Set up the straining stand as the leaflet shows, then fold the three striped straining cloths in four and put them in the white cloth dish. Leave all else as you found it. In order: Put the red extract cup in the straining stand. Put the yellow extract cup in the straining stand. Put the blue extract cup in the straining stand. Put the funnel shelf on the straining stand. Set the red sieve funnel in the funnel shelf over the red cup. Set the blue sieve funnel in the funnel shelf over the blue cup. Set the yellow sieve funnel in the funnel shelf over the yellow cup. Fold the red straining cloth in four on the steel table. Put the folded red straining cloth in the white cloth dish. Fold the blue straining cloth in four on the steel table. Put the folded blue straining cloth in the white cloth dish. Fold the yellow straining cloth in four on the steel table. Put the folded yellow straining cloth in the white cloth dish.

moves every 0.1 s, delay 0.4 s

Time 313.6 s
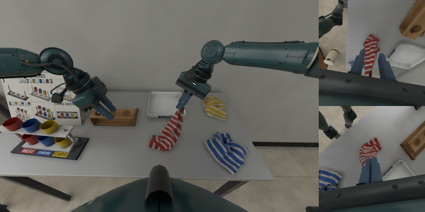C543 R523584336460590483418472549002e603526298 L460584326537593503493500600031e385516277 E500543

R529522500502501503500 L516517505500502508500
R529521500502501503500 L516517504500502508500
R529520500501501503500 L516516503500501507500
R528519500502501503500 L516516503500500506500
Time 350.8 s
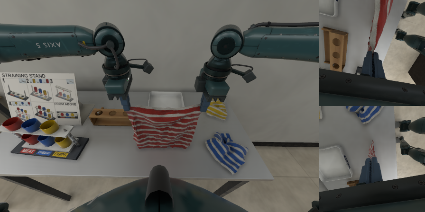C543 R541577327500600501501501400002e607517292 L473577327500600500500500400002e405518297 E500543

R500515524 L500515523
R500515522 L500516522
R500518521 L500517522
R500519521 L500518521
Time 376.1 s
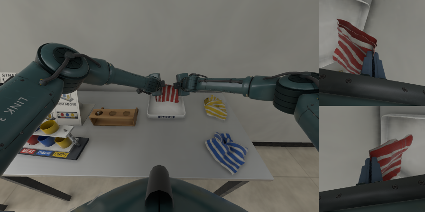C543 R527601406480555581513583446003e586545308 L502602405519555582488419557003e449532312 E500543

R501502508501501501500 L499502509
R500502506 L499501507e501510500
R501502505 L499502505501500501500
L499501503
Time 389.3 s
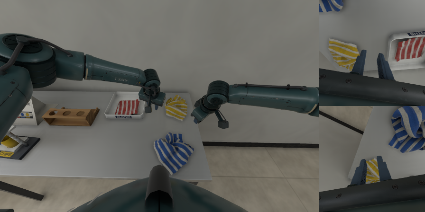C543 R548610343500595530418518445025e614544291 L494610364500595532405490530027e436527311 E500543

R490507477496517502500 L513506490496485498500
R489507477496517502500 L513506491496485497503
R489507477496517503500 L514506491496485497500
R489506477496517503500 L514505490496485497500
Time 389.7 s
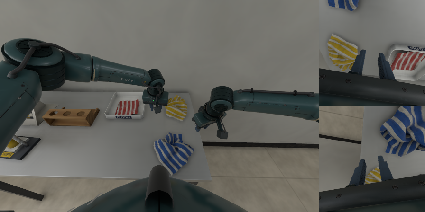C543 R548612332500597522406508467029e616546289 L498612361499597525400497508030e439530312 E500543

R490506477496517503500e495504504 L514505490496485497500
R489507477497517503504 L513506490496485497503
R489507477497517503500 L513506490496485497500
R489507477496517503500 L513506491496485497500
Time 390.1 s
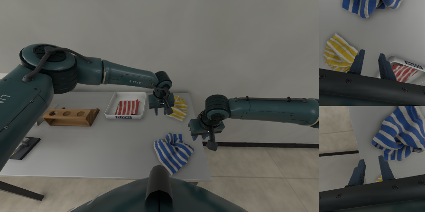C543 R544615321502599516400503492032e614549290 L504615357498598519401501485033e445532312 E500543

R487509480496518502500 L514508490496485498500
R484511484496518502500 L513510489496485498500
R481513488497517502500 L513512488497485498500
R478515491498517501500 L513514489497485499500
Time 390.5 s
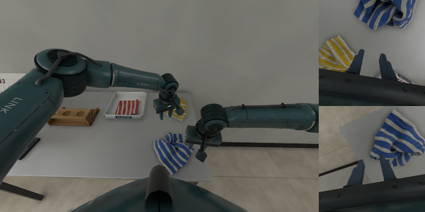C543 R539618311501599511402499518036e612551292 L510617353499599513408504462036e449534312 E500543

R478516492498517500500 L513515488497486499500e515506498
R481514493498516500503 L511513489498487499503e513505499
R483512493498514501500 L510511490498488500500
R484512494499512501500 L509511491498489500500
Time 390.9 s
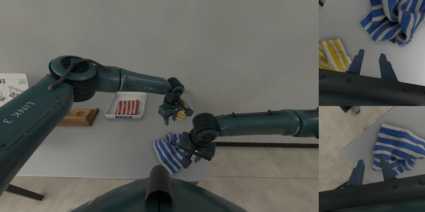C543 R532623304500600505410498544036e607558295 L516621348500600507419504441036e454538312 E500543

R486511495499511501500 L507510493498491500500
R488508496499509500503 L507508494499492499500
R490507496499507500500e490505504 L506506494499493499500
R492506497499506501500 L504505496499495500500
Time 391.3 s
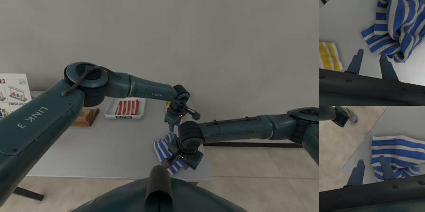C543 R523630300501600502424499565036e598565299 L521628343499600503433502426039e460542311 E500543

R494504498499505501500 L504504497499496500500
R496503498500504500500 L503503497500497500500
R498501499
R499500500
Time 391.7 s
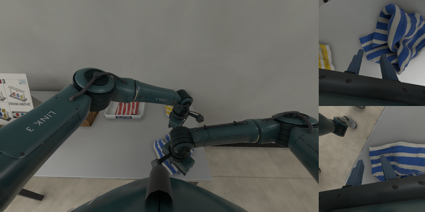C543 R518633298501600501434500575039e592569300 L524631340500600501443501418039e463544311 E500543

hold
hold
R500502501 L500502500500499500500
R500505501500501500497 L501506499500499500497
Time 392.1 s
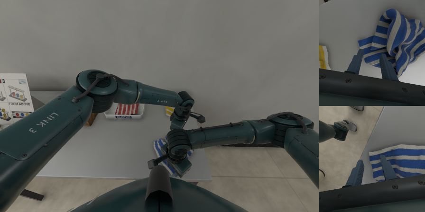C543 R516635297500600500438500579039e591571300 L525632339500600500447500415039e464545310 E500543

R500508500500502500500 L501510498500499500500
R500510500500503500500 L501511498500498500500
R501511501500503500500 L501512499
R501511501500502500500 L501513499500499500500
R500509501 L501512498
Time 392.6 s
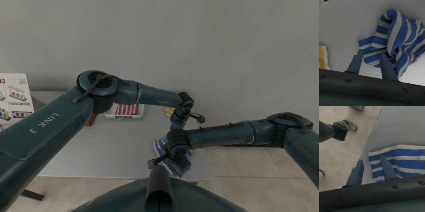C543 R516636298500600500439500579036e590571300 L526633339500600500448500415037e464546310 E500543

R499507500 L500510499500499500500
R500506500 L500507500e499511499
R500505500 L500505501e497510499
hold
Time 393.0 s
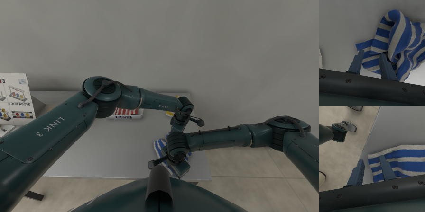C543 R516640298500600500442500581036e590573299 L526639338500600500450500414036e466549309 E500543

R500500500 L500501500
hold
hold
hold
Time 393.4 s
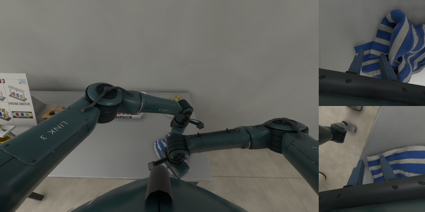C543 R516643298500600500442500581036e590575298 L526642338500600500450500413036e466553309 E500543

R500501500 L500501500
R500503500 L500502500
R500504500 L500504500
R500504500 L500505500
R500504500 L500504500
R500503500 L500502500
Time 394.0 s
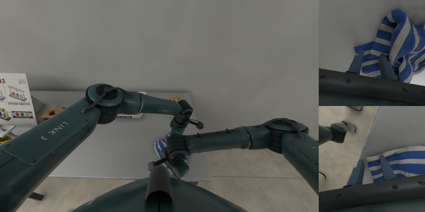C543 R516643298500600500442500581036e590575298 L526643338500600500450500413036e466554309 E500543

L500501500
hold
hold
R500501500 L500501500
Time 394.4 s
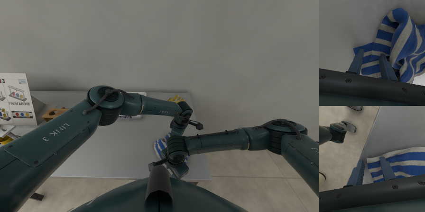C543 R516645298500600500442500581036e590576298 L526644338500600500450500413036e466555309 E500543

R500502500500501500496 L500501500500500500496
L500501499
R499501501
R499501502499500500496 L499500499500500500496
R499502502
R499502502500500500496 L499500499500500500496
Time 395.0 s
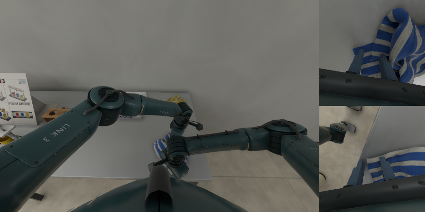C543 R516645298500600501442500582036e590576298 L526645338500600500450500413035e466555309 E500543

R499502502
R499501502500500499496 L499500499500500500496
R499501502
R500502501500500500496 L500500499500500500496
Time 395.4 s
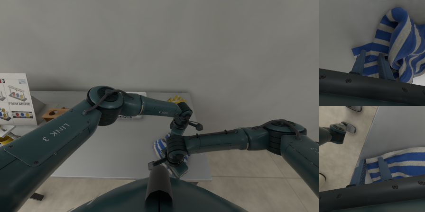C543 R515645299500600500442500582028e590576298 L526645337500600500450500413028e466555309 E500543

hold
R501501499499500500497 L500500500
hold
R500502500
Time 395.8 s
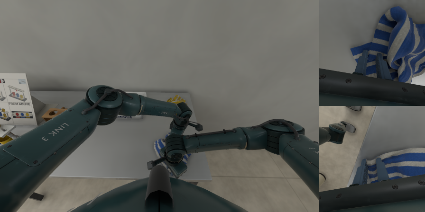C543 R515645300500600500442500582020e589576298 L525645337500600500450500413020e466555309 E500543

hold
R501501500500500500497 L500500500500500500496
R500501500
R499501501500500499497 L499501499500500500496
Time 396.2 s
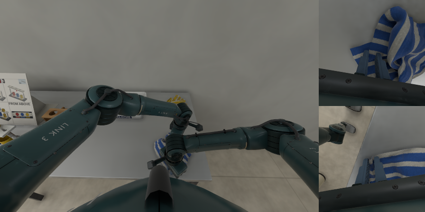C543 R515645300500600500442500582012e589576298 L525645337500600500450500413016e465555309 E500543

R499501502 L499501498500500500497
R499501502500500500497 L498500498
L498500498500500500497
L499500498
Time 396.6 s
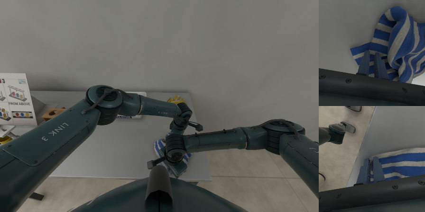C543 R515645300500600500442500582004e589576298 L525645337500600500450500413010e465555309 E500543

R500501500500500500506
hold
R500500500
hold
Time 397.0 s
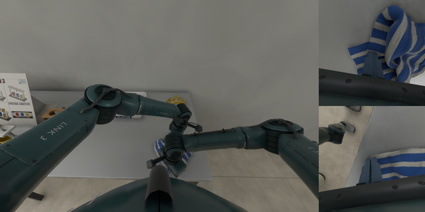C543 R514645301500600500442500581002e588576299 L525645336500600500450500413000e464554309 E500543

hold
R500498500 L500498500
R500496500e500495502 L500496501
R500494500 L500493501
R500493500 L501492501
R500493500 L501492501
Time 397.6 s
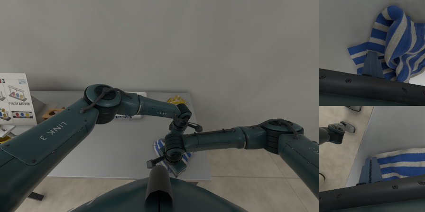C543 R514645301500600500442500581002e588576299 L525645335500600500450500413000e464554309 E500543

R500493500 L501493502
R500495500 L501494501
R500496500 L500496501
L500498500
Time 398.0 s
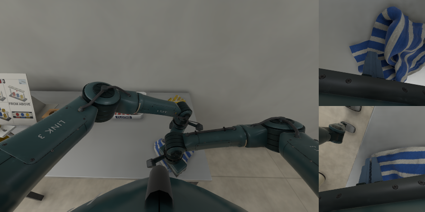C543 R514643301500600500442500581002e588575299 L525642336500600500450500413000e464553310 E500543

hold
hold
hold
hold
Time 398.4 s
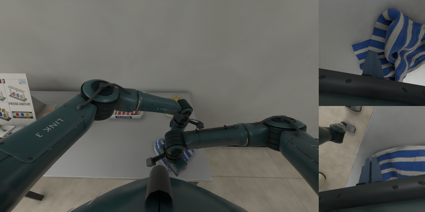C543 R514641301500600500442500581002e589574300 L525640336500600500450500413000e464551310 E500543

L501501501500500500520
L501502503500500500532
L501504503
L501506502500500500527
L501506501
L501506502500500500511
L501505501
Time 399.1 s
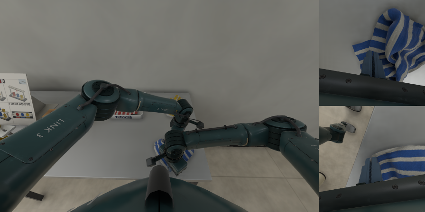C543 R514641301500600500442500581002e589573300 L525640337500600500450500413007e464552310 E500543

L500503501
L500501500
hold
hold
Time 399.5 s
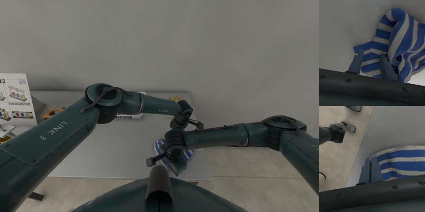C543 R514641301500600500442500581002e589574300 L526643338500600500450500413036e466554309 E500543

hold
L500502500
L500504500
L500505500
L500505500
L500504501
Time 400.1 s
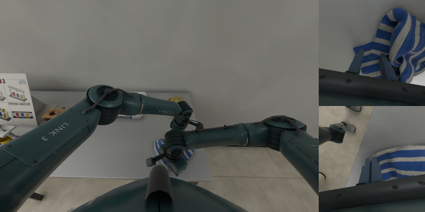C543 R514641301500600500442500581002e589574300 L526644338500600500450500413036e466554309 E500543

L500503501
L500502500
hold
hold
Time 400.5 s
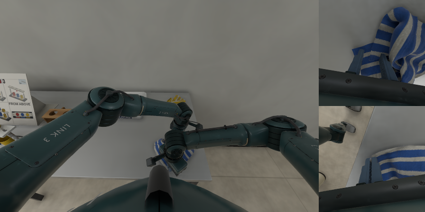C543 R514641301500600500442500581002e589574300 L526646338500600500450500413036e466556308 E500543

L500501500
L500501500500500500496
L500501499
L499501498
L498501498
L498501498
L499501498
L499501498500500500496
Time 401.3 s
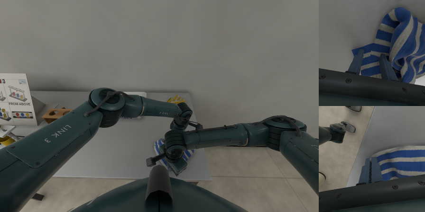C543 R514641301500600500442500581002e589574300 L526646338500600500450500413036e467556308 E500543

L498501498
L498501498500500500496
hold
L500501500500500500496
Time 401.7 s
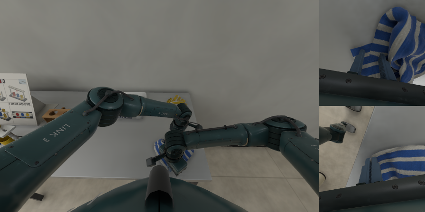C543 R514641301500600500442500581002e589574300 L526646337500600500450500413032e466556309 E500543

hold
L500501500500500500496
hold
L499501499500500500497
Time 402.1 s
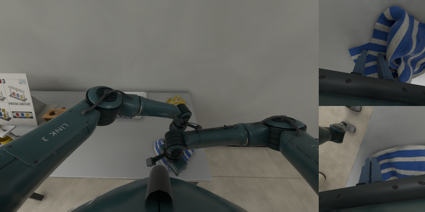C543 R514641301500600500442500581002e589574300 L525646336500600500450500413024e465555309 E500543

L499501498
L498501498500500500496
L498501498
L498501498500500500497
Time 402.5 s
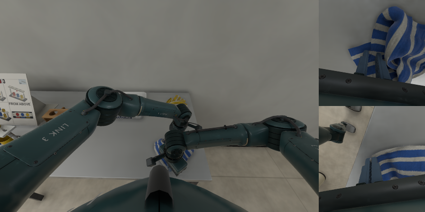C543 R514641301500600500442500581002e589574300 L525646336500600500450500413017e465555309 E500543

L498501497
L499501498500500500497
L499501498
hold
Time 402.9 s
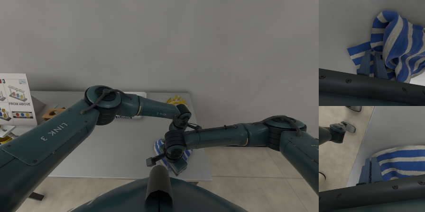C543 R514641301500600500442500581002e589574300 L525646335500600500450500413010e464555309 E500543

L500501500
hold
hold
hold
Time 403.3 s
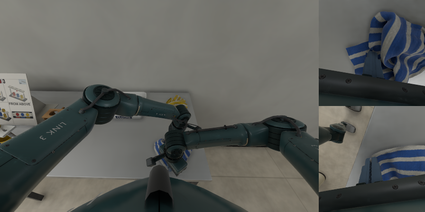C543 R514641301500600500442500581002e589574300 L524646334500600500450500413000e463554309 E500543

L500498500500500500510
L500496500
L500493500
L501491500500500500508
L503490501
L505492501500500500509
L507494501
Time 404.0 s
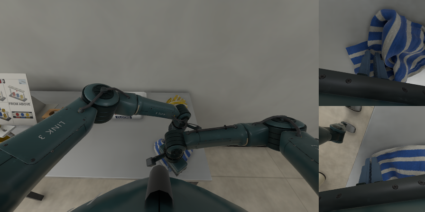C543 R514641301500600500442500581002e589573300 L524645334500600500450500413010e463554310 E500543

L508494502500500500507
L508495502
L506497502500500500503
L505498502
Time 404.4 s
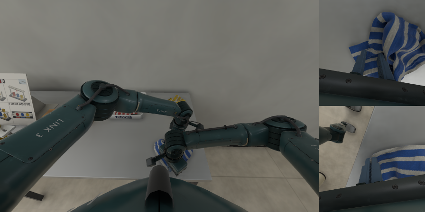C543 R514641301500600500442500581002e589574300 L526641335500600500450500413026e463552310 E500543

L504498501
L502499500
hold
hold
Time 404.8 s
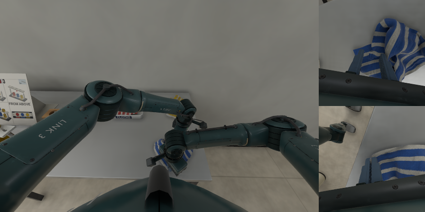C543 R514641301500600500442500581002e589573300 L528639336500600500450500413036e466551309 E500543

L500502500500498500500
L501504499500496500497
L501506498500495500500
L501508498500494500500
L501509498500495500500
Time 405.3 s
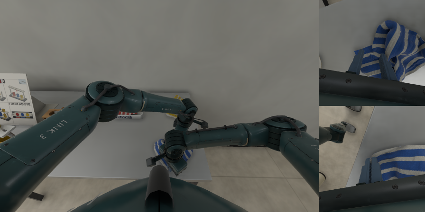C543 R514641301500600500442500581002e589574300 L529639336500600500450500413036e467552309 E500543

L501509499500497500500
L500509499
L500508499500499500500
L500505500
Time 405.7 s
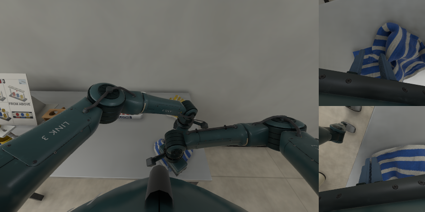C543 R514641301500600500442500581002e589574300 L530641335500600500457500410033e468553308 E500543

L500503500
hold
L500501500
hold
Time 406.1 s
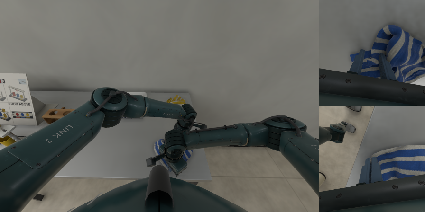C543 R514641301500600500442500581002e589574300 L530645334500600500460500409033e469556308 E500543

hold
L499501499500500500496
L499501498
L499500498500500500496
L498501498
L498501497501500500496
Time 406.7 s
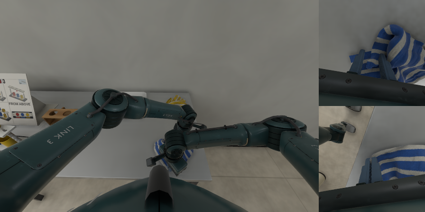C543 R514641301500600500442500581002e589574300 L530646334500600500460500408033e469556307 E500543

L499500497
L499501498500500500496
L499501497
L499500497500500500496
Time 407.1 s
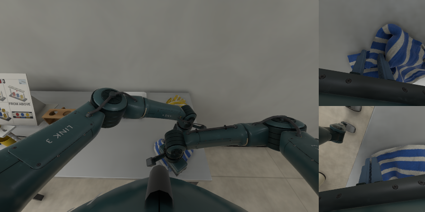C543 R514641301500600500442500581002e589574300 L529646334500600500460500408026e468556308 E500543

L499501498
L499501499500500500496
hold
L500500500500500500497
